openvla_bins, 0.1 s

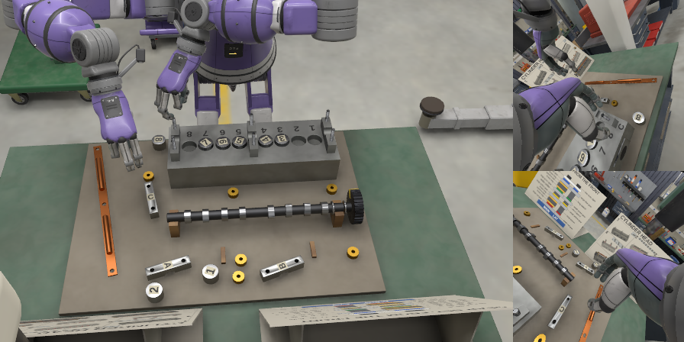R -259 -36 1064, -1 65 76, 33 72 -61, 44, tips 15 18 124, 24 76 125, 7 76 125, -10 40 66. L -191 -154 1216, -1 65 76, 53 -64 56, 44, tips 15 -17 124, 24 -76 125, 6 -76 125, -10 -40 66. Base. Camera 1001, 1 -65 -76

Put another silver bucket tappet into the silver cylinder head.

128 128 128 128 128 128 116 128 128 128 128 128 128 128 128 128 128 128 128 117 134 141 128 131 129 117 128 128 128 128 128 128 128 128 128 128 128 128 128 128 128
